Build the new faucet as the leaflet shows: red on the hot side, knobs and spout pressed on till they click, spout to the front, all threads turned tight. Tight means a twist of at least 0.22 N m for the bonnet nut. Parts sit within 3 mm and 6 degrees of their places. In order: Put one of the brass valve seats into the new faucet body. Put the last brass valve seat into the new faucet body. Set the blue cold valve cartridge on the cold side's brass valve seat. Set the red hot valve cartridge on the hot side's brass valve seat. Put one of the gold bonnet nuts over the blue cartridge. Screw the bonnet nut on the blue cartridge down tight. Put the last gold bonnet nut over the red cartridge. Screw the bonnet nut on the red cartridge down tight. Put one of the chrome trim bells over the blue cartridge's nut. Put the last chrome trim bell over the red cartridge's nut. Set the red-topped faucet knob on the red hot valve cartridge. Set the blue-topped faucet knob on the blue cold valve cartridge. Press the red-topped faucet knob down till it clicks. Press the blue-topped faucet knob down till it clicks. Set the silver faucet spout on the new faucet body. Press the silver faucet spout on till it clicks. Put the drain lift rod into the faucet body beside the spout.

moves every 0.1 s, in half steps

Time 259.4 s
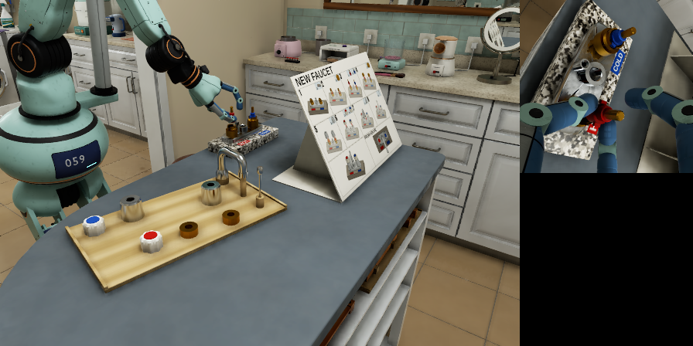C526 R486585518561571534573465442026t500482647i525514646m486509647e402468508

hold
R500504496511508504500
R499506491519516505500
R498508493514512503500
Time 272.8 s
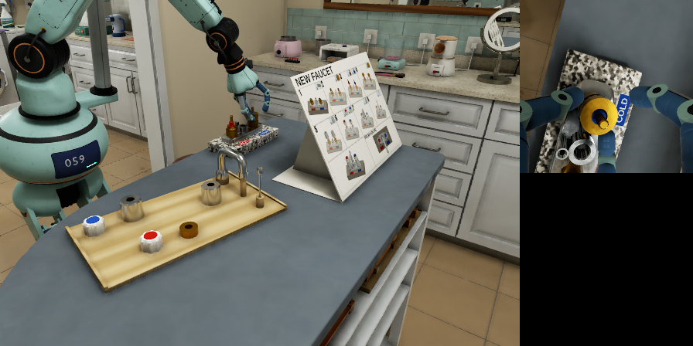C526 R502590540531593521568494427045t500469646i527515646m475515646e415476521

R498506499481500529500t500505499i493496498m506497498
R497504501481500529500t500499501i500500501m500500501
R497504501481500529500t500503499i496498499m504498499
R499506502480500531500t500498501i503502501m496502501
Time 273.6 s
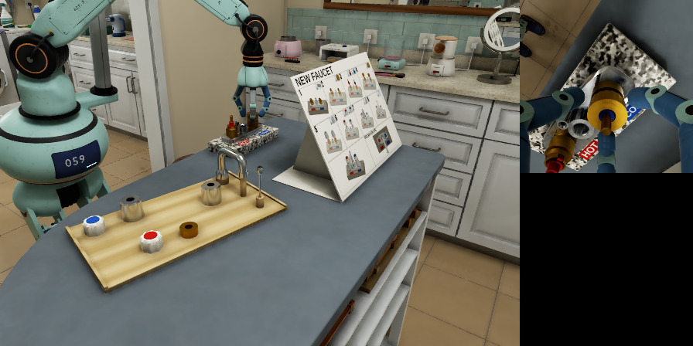C526 R500592539499600500593501463047t500469647i527516646m473516646e426487528

R499500502502392501500
R500500500502392501500
R500500500502394501500
R500500500502394501500
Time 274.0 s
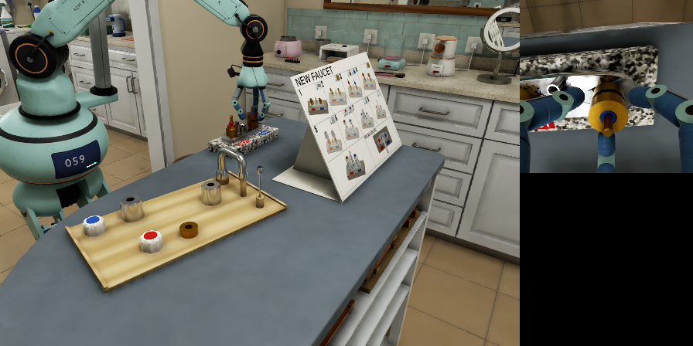C526 R500592539499600500590501544047t500469647i527516647m473516646e426487528

R500500500502392501500
R500500500502394501500
R500500500502394501500
R500500500502392501500
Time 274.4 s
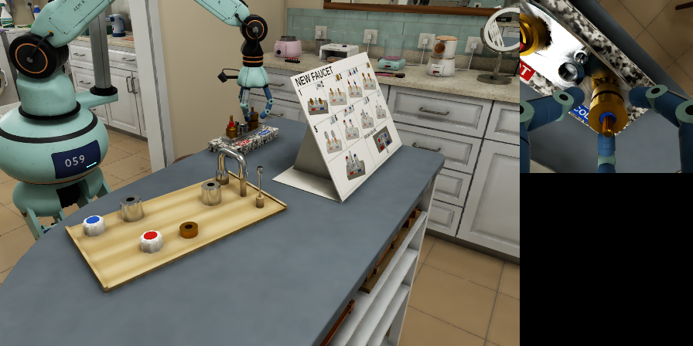C526 R500592539499600500530500595047t500469647i527516647m473516646e426487528

R500500500502394501500
R500500500502394501500
R500500500502394501500
R500500500502394501500
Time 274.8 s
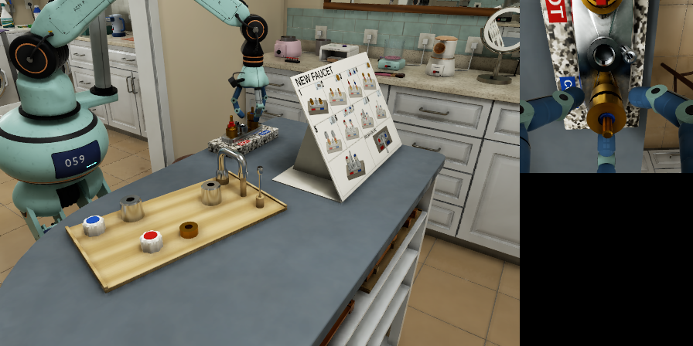C526 R500592539498600500451499587047t500469647i527516647m473516646e426487528

R500500500502392501500
R500500500502394501500
R500500500503400499500
R500500500501438498500
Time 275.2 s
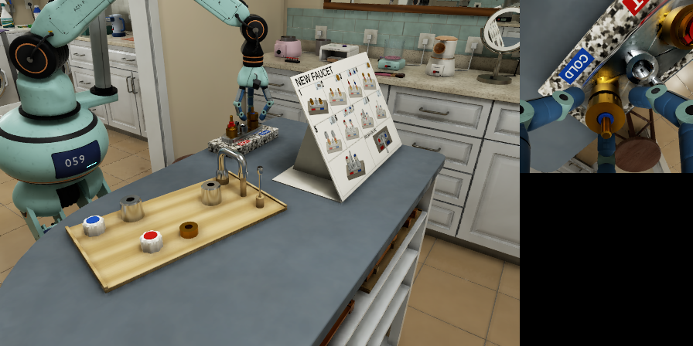C526 R500592539499600500405499531047t500469647i527516647m473516646e426487528

R500500500500478500500
hold
hold
Rt500506500i495497500m505497500
Rt500502499i498499499m502499499
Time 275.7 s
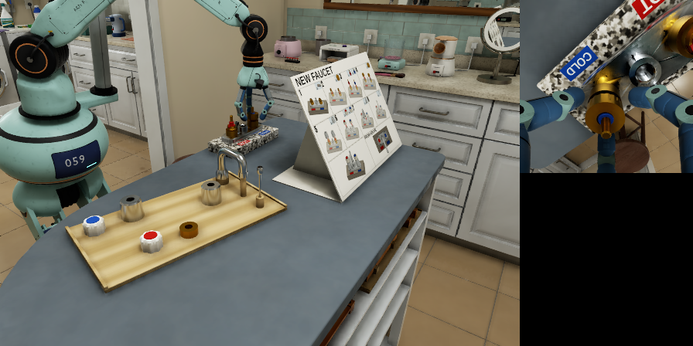C526 R500592539499600500404499527045t500470647i526516647m474515647e426487528

Rt500505499i493496498m507496498
Rt500505500i496497500m504498500
Rt500503501i497498501m502499501
Rt500503501i498499501m498501501
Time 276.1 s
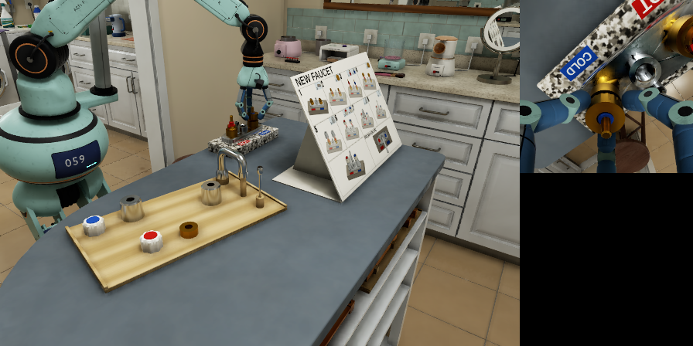C526 R500592539499600500404499527034t500475647i521512646m478513646e426487528

Rt500501500i499500500m501500500
Rt500504498i496498498m505497498
R500500500500506500500
R500500500498544499500t500505498i496497498m505497498
R500500500498584499500i495497498m506496498
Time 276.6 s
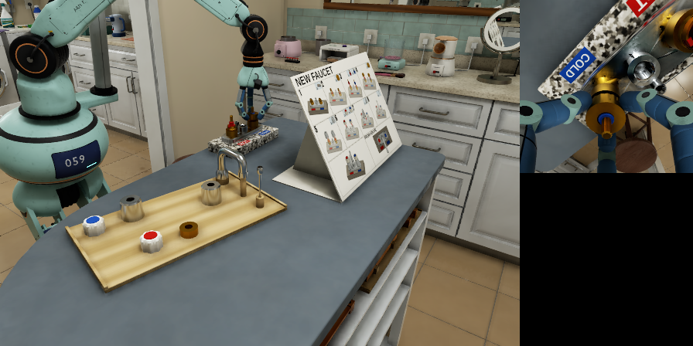C526 R500592539499600500408499540031t500476646i520511646m479513646e426487528

R500498500498604499500t500506498i494497498m507495498
R500498500498606499500i493497497m507494497
R500500500498606499500t500507498i492496497m508493497
R500500500498604499500t500508497i490495496m509492496
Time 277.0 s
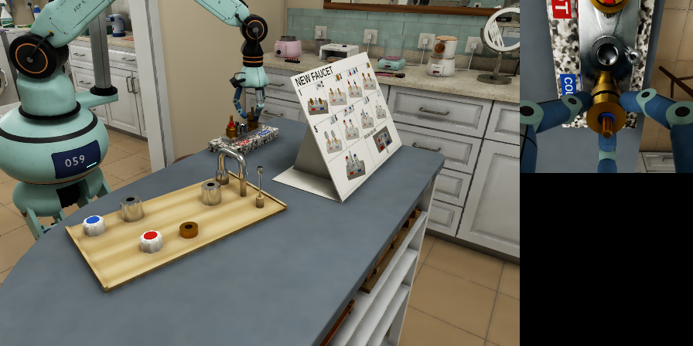C526 R500592539499600500465500593030t500477646i520511646m480513646e426487528

R500498500498604499500
R500498500498606499500
R501500498498604499500i490495496
R501498498498606499500
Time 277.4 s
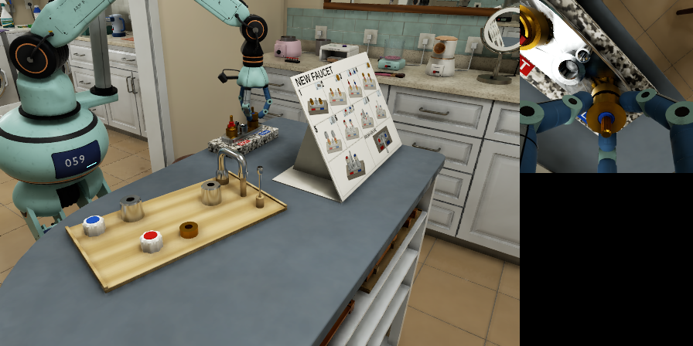C526 R500592540499600500542501591030t500477646i519511646m480513646e426487528

R501498498498606499500
R501500498498606499500
R499498497498606499500
R499498497498604499500
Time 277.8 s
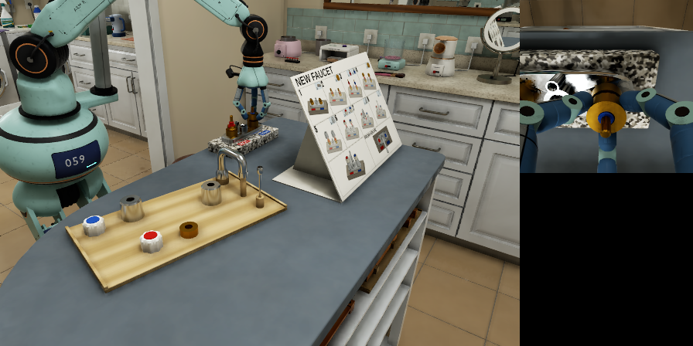C526 R500592540499600500595501533030t500477646i520511646m480513646e426487529

R499500497498606499500
R499498497498606499500
R499498497498606499500
R499498497498606499500
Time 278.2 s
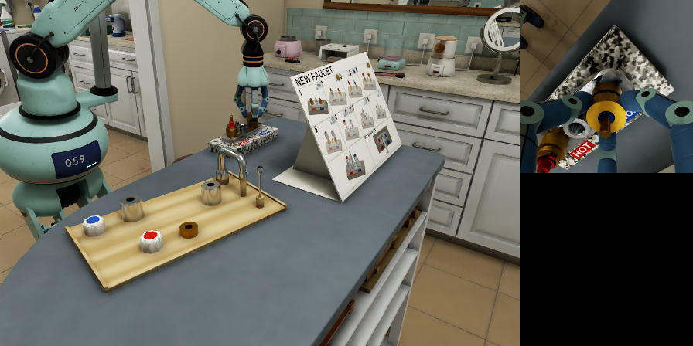C526 R500592540499600500589501455030t500477646i520511646m481513646e426487528

R499498497498606499500i488496495m508491495
R499498497498606499500
R499498497498604499500
R497498497498604499500
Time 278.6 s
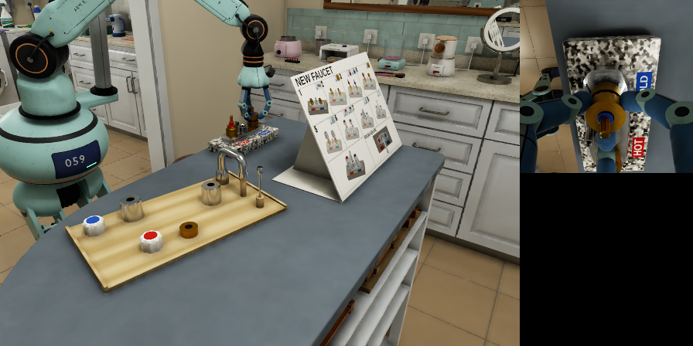C526 R500592540499600500529500404030t500477646i520511646m480511646e426487528

R496498499498606499500
R498498499498606499500
R498498499498606499500m508494496
R498498499498606499500
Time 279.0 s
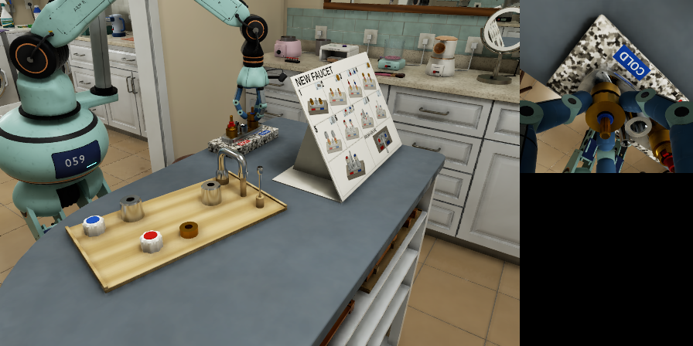C526 R500592539499600500452499413030t500477646i519511646m480511646e426487528

R498498499498606499500
R498498499498598499500
R498498499500562500500
hold
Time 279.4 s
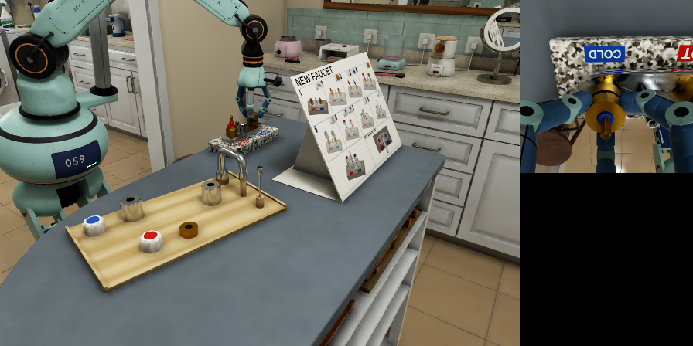C526 R500592539499600500408499461030t500477646i519511646m479511646e426487528

Rt500507498i492496497m508495497
Rt500506498i493497497m507495497
Rt500504499i495498498m505497498
R500500500t500502499i498499499m502499499
R502500501499492502500t500499500i501501500m499501500
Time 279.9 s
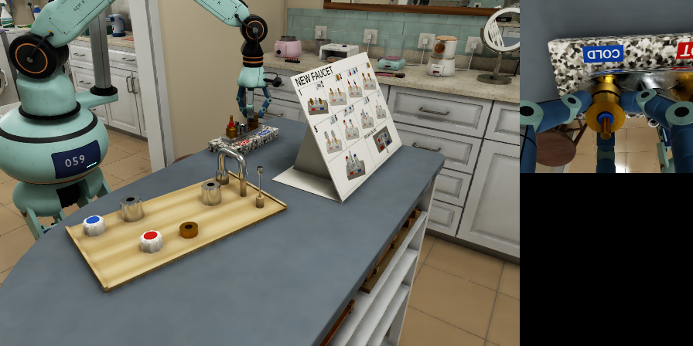C526 R500592539499600500408499461032t500476647i519511646m479512646e426487528

R499500502499454502500t500497500i503502500m497501500
R499500502500414500500t500495500i504502500m496502500
R500500500502396501500t500493500i507504500m495503500
R500500500502392501500t500495500i505503500
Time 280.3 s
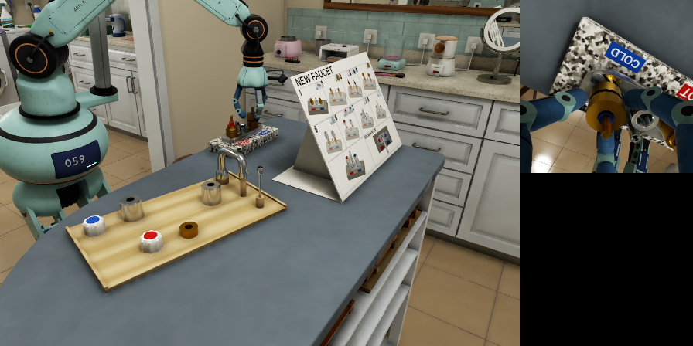C526 R500592539499600500450499414043t500470647i525514646m474514646e426488529

R500500500502390501500t500498500m498502500
R500500500502388501500
R500500500502390501500
R500500500502390501500
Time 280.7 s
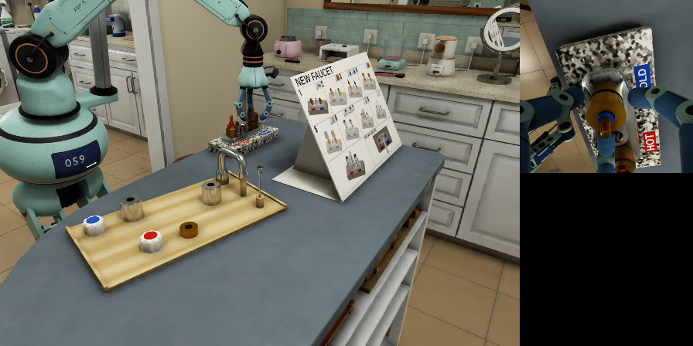C526 R500592539499600499532500405046t500469647i527516646m473515647e426487529

R500500500502392501500
R500500500502392501500
R501500498502392501500
R501500498501390503500
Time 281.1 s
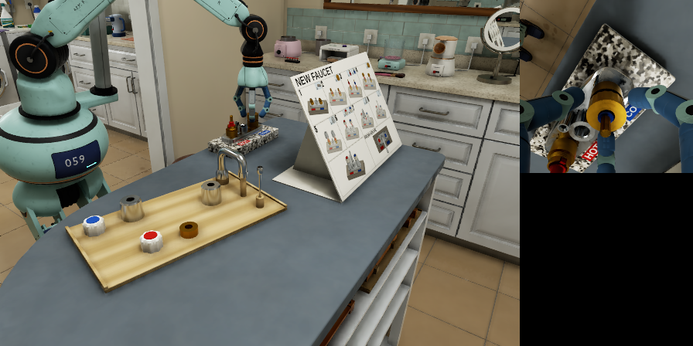C526 R500592539499600500591500459047t500469647i527516646m473515647e426487528

R500500500501390503500
R501500503502390501500
R500500500502392501500
R500500500502392501500
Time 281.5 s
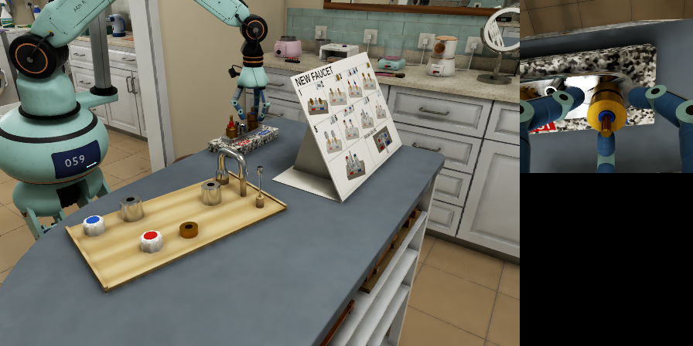C526 R500592539499600500591501540047t500469647i527516646m473515647e426487528

R500500500502392501500
R500500500502392501500
R500500500502390501500
R500500500502390501500
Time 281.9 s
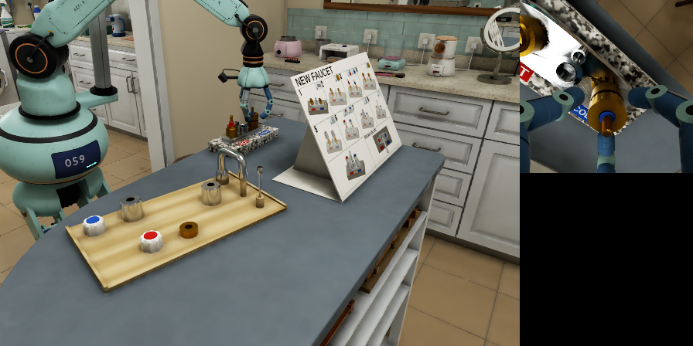C526 R500592539499600500532500595047t500469647i527516646m473515647e426487528

R500500500502392501500
R500500500502390501500
R500500500500390500500
R500500500500390500500
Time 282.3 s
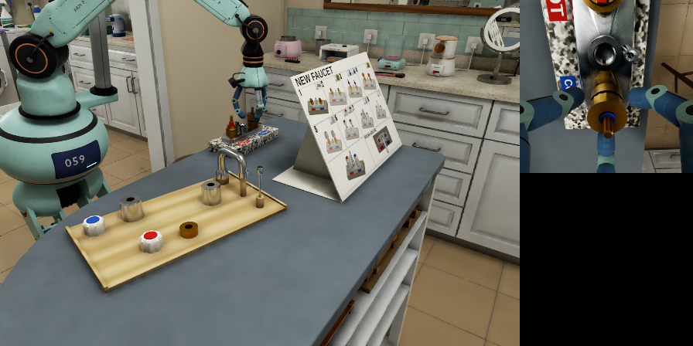C526 R500592539499600500451500587047t500469647i527516646m473515647e426487528

R500500500502390501500
R500500500502388501500
R500500500502390501500
R500500500502400501500
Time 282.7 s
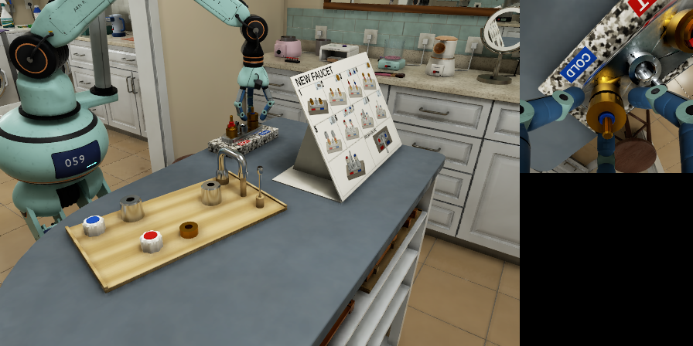C526 R500592539499600500403499523047t500469647i527516646m473515647e426488528

R500500500500436500500
R500500500500478500500
hold
hold
Rt500506500i496497500m505497500
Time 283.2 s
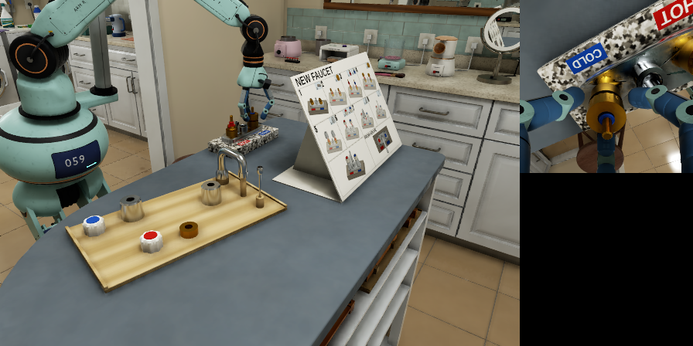C526 R500592539499600500400499504047t500469647i527516646m473515647e426488528

Rt500502500i499499500m502499500
Rt500505498i495497498m506497498
Rt500505500i497498500m504498500
Rt500504500
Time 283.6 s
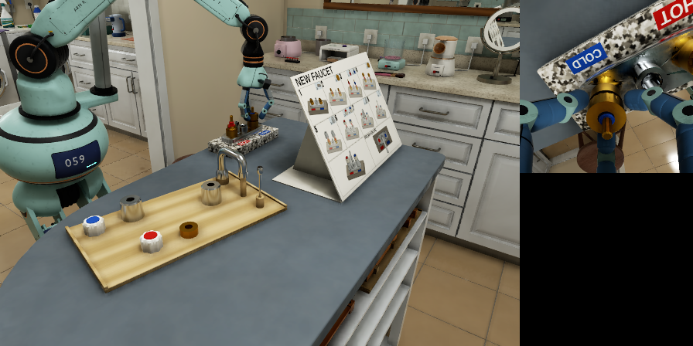C526 R500592539499600500400499505036t500474646i523513645m478513646e426488528

Rt500503501m502499501
Rt500499500i497498501m499501500
hold
Rt500501500i500501500m501499500
Rt500505499i497498498m506496498
R500500500500508500500t500506498i495497497m508495497
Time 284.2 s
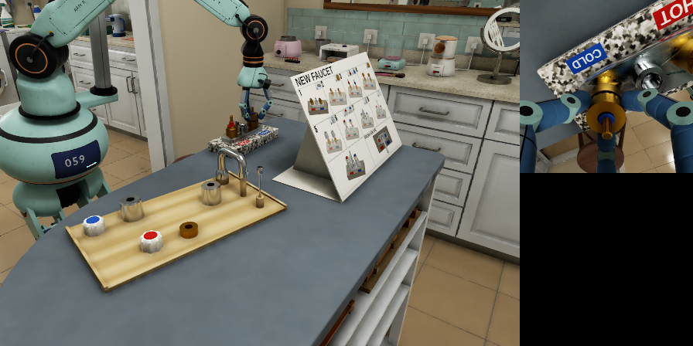C526 R500592539499600500400499505032t500476647i521512646m479512647e426488528

R500500500500546500500i496498498m506497498
R500500500498586499500i496498498m506496498
R500500500498606499500t500506498i494498498m506495497
R500500500498610499500i493497497m507494497
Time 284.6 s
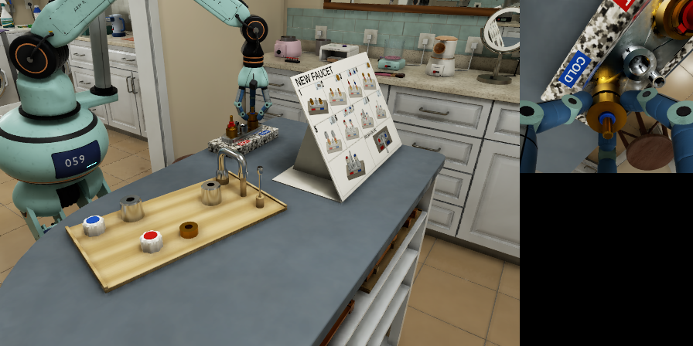C526 R500592540499600500417499556031t500477646i520511646m480513646e426488528

R500498500498610499500t500507498i492496497m508493497
R500498500498610499500t500508497i491496496m509493496
R500500500498610499500i490496496m510492496
R500500500498610499500
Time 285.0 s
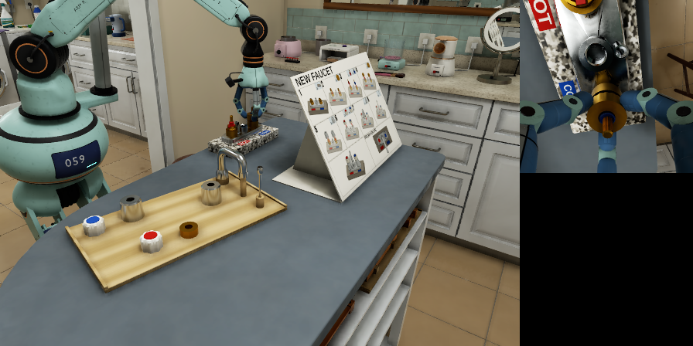C526 R500592539499600500486500599030t500478646i520511646m481512646e426487528

R500498500498610499500m509492495
R500498500498610499500
R500498500498610499500
R500498500498610499500
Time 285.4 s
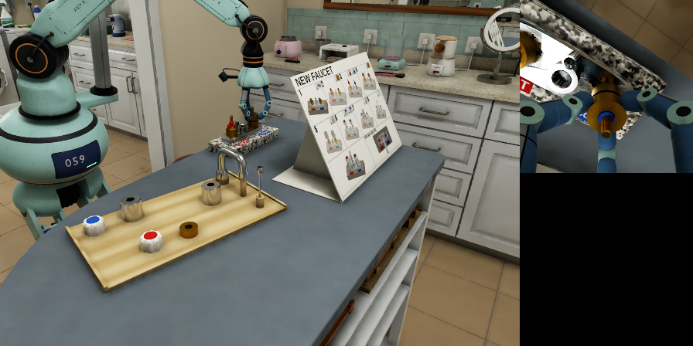C526 R500592540499600500564501577030t500477646i520511646m481512646e426487529

R501498498498610499500
R501498498498610499500
R500498500498610499500
R500498500498610499500
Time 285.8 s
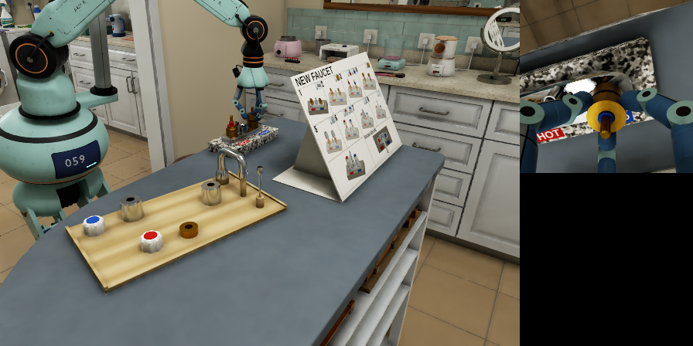C526 R500592540499600499600501504030t500477646i520511646m481512646e426488529

R501498498498610499500
R501498498498610499500
R500498500498608499500
R500498500498610499500
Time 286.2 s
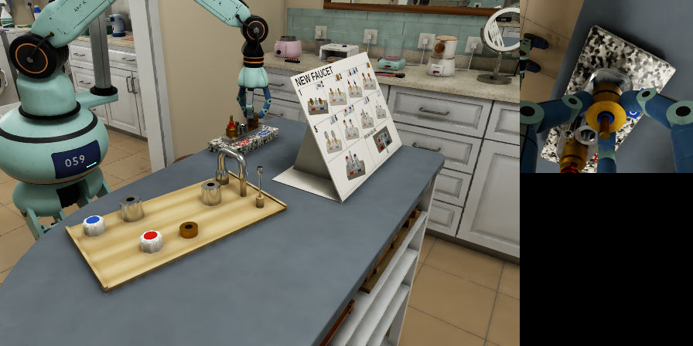C526 R500593540498600500571501429030t500477646i520511646m480512646e426488529

R500498500498612499500
R501498498498612499500
R501498498498608499500
R498498499496608499500
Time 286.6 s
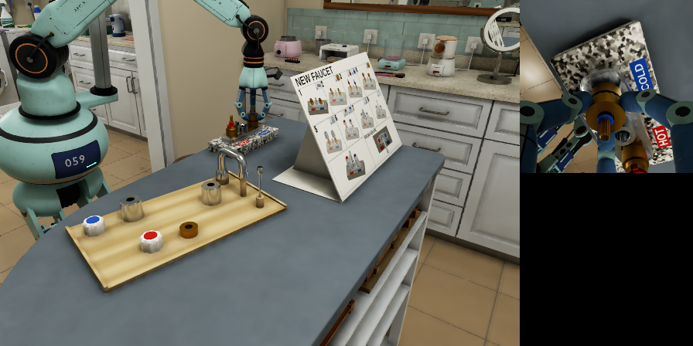C526 R500593540498600500494500400030t500477646i520511645m480511646e426488528

R498498499496610499500
R500498500498610499500
R500498500498610499500
R500498500498602499500
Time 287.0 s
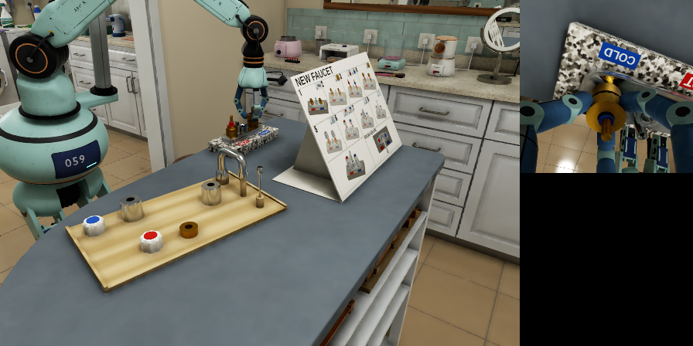C526 R500593539499600500422499437030t500477646i519511646m480511646e426488528

R500498500498564499500t500509496i491497497
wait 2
R500498500500500500500
Rt500506498i493497498m507494497
Rt500502499i498499499m503498499
